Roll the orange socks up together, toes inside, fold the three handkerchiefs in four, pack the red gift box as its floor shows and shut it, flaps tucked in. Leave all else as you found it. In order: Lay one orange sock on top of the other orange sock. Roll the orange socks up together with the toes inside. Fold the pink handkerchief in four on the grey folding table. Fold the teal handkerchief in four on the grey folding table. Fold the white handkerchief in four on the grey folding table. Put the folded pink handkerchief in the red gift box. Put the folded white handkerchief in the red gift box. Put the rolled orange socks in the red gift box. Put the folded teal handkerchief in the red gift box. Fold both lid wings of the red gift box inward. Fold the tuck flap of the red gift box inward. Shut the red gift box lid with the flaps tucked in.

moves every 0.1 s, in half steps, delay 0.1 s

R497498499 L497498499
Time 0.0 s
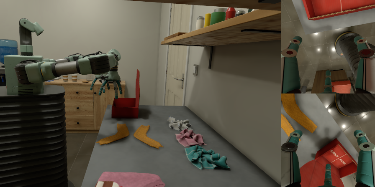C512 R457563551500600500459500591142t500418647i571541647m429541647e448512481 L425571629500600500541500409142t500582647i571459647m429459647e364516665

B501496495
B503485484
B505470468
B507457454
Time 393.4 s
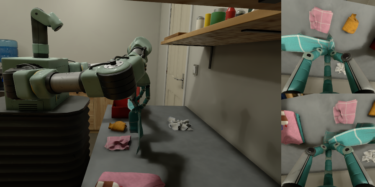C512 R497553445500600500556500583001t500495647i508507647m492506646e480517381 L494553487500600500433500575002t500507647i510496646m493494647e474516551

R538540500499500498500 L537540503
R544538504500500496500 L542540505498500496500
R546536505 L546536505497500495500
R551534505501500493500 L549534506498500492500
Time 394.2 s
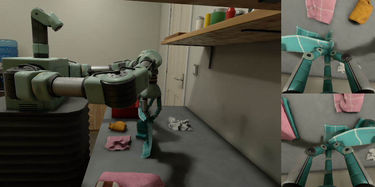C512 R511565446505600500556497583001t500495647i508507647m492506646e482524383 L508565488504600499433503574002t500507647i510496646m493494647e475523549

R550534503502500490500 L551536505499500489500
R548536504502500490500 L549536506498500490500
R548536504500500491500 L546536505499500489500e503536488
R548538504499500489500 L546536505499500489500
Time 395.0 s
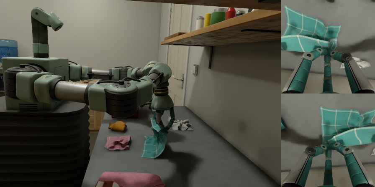C512 R527577447514599501556491583001t500495647i508507647m492506646e483531387 L524577489514599498434510574002t500507647i510496646m494494647e476532546

R546536503500500491500 L546538505498500492500
R544536504501500493500 L544536504500500491500
R539532504501500493500 L539532504500500491500
R532526503 L532528503
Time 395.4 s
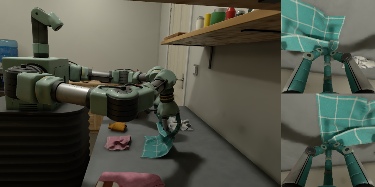C512 R534583447518598502555488583001t500495647i508507647m492506646e483535389 L531583489517599498434513574002t500507647i510496646m493494647e476536544

R525520501500500496500 L524520504
R514510502500500496500 L514512502
L505504502499500498500
R500500500
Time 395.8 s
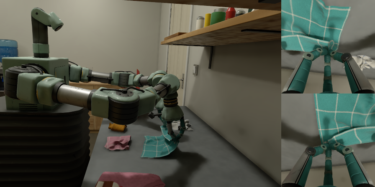C512 R540587448520598503555486583001t500495647i508507647m492506646e484538391 L537587490520598498435515574002t500507647i510496646m493494647e476538542

L498498501
hold
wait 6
R503498501
R509498500
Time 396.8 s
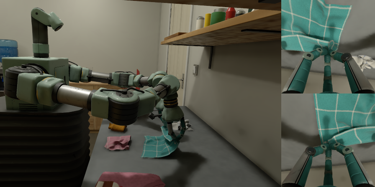C512 R540588448521598503555486582001t500495647i508507647m492506646e484538391 L537588490520598498435515574002t500507647i510496646m494494647e476539542

R519498502501500497500 L498498501
R526498503 L501500502
R530502503 L505506502
R528508502 L508516503
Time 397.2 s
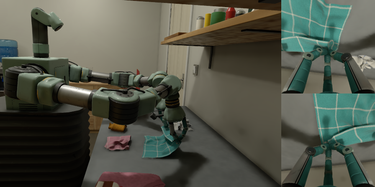C512 R543588448522598503555485582001t500495647i508507647m492506646e484538393 L537588490520598498435515574002t500507647i510496646m493494647e476539542

R516516501501498502500 L510526502499498498500
R501524502500498504500 L510534502
R487530500499500507500 L505536502500496500500
R478534499499500507500 L500536500501496502500
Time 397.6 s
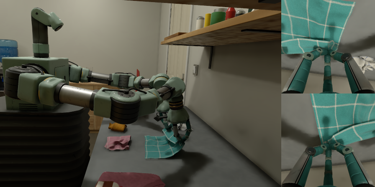C512 R546590448521598504554485583001t500495647i508507647m492506646e484539396 L539592490521598497434516574002t500507647i510496646m493494647e476541541

R471532498498502510500 L491532500501496506500
R464530499498502510500 L484528499502496508500
R462528498499504512500 L478522499501498511500
R460526499499504512500 L475520499501498511500
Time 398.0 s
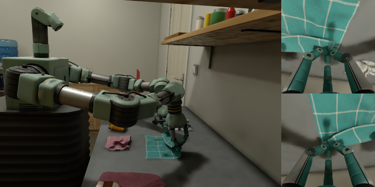C512 R542596448516599503555489583001t500495647i508507647m492506646e484542395 L539597490518598498432514572002t500507647i510496646m493494647e476544539

R459522497499504512500 L473518499501498511500
R457520498499504512500 L472518498501496511500
R454518497498502514500 L471514498501496511500
R455518499498502514500 L471512498501496511500
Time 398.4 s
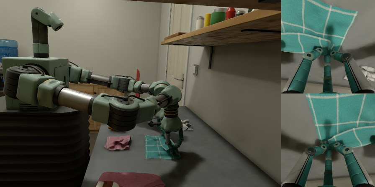C512 R536600448510599502558493581001t500495647i507507647m492506646e483544394 L535601490513599499431510572002t500507647i510496646m494494647e476546539

R457514498498502514500 L473508499500496509500
R459510497499500512500 L476506500500496509500
R466506498498500510500 L480504500
R472504498 L484502499500498504500
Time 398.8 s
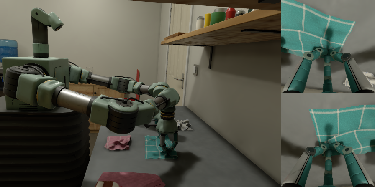C512 R530603447503600501559498581001t500495647i507507647m492506646e483546393 L531603490507600499429506570002t500507647i510496646m494494647e475547539

hold
hold
R494498501
hold
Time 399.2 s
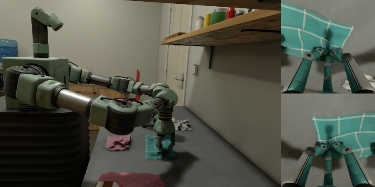C512 R527603447500600500559500581001t500495647i507507647m492506646e482546392 L529603489506600499428504569002t500507647i510496646m494494647e475547539

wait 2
R494496501 L494496501
R491496500 L490496502501500502500
R485498501500502500500 L486498502
R480498500 L481498502
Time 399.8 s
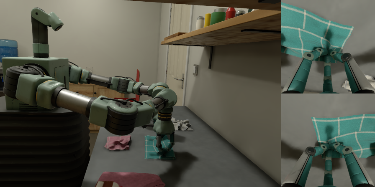C512 R526603447500600500559500581001t500495647i507507647m492506646e482546391 L529603489505600499428504569002t500507647i510496646m494494647e475547540

R474498501 L478498501502500504500
R471498500500502500500 L475498503500500504500
R470498501 L475498503500500504500
R470498501500504500500 L475498503500500504500
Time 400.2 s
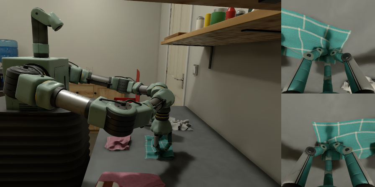C512 R523604447500600500559500580001t500495647i507507647m492506646e482547390 L526603489504600500428503569002t500507647i510496646m494494647e475547541

R471498500 L474498501500500504500
R474496501e496514497 L477498502500500504500
R478496501500502500500 L478498501
R481498502 L483498501502500504500
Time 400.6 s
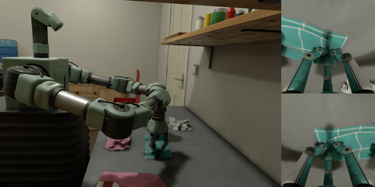C512 R519604447500600500561500580001t500495647i507507647m492506646e481548388 L523604490502600500428501569002t500507647i510496646m494494647e474547543

R487498501 L489498501501500502500
hold
hold
hold
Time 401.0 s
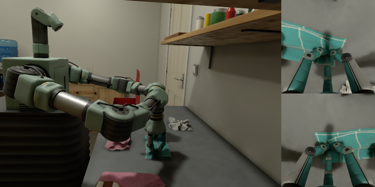C512 R517604447500600500561500579001t500495647i507507647m492506646e480550387 L521604490500600500428500569002t500507647i510496646m494494647e474548543

hold
R495496503t500514491i483487487m516489488 L497496504t500485491i481509488m517513487
R493496503498502501500t500499496i496495494m504496495 L495496504t500499496i494502495m504505494
R491496504t500485499i511504499m489505499 Lt500515499i509493499m488496499
R491496504t500480500i516507500m485508501 L494496505t500516499i514490500m482492500
R493496503t500479501i518509502m484510502 L495496504t500519501i516489502m481490502
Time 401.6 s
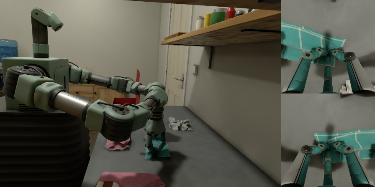C512 R516604448500600500562500579005t500491645i508506644m490506644e480550387 L520604490500600500428500569004t500511646i510496644m493495644e474548544

Rt500489501i510505502m491505502 Lt500510500i509494501m489494501
Ri504502501 Li503498501m496498501
Lt500501500
hold
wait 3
